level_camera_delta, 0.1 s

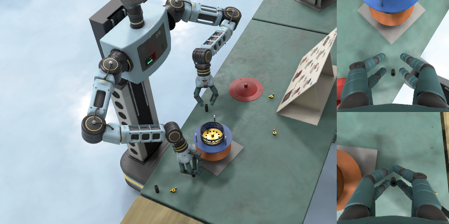R -68 1439 945, 33 91 -23, -57 0 -82, 0, tips 18 -5 131, 19 8 131, -19 16 131, -19 -13 131. L 2 1380 1277, 1 92 -40, -100 0 -3, 30, tips 19 23 131, 19 -23 131, -19 -23 131, -19 23 131. Base. Camera 2292, -9 74 66, 99 13 0

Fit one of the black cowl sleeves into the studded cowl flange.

Rt500503499i500495498m500495498r500505498 L498515522500498500501t500501500i500500500m500500500r500500500 B500500500
